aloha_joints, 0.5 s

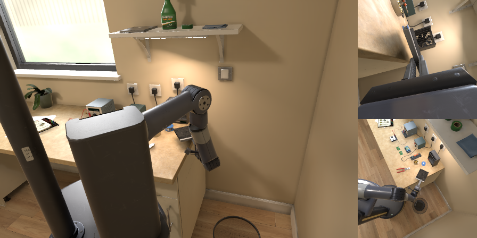R joints 79 89 72 109 83 -72, 366 -470 812, 99 -16 0, 0 0 100, 11. Torso joints 551. Camera -569 36 1466, 81 -37 -45, -45 -89 -7
[1.376, 1.556, 1.263, 1.910, 1.456, -1.265, 0.10, 0.551]

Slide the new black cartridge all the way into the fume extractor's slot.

[1.386, 1.484, 1.328, 1.898, 1.459, -1.257, 0.09, 0.551]
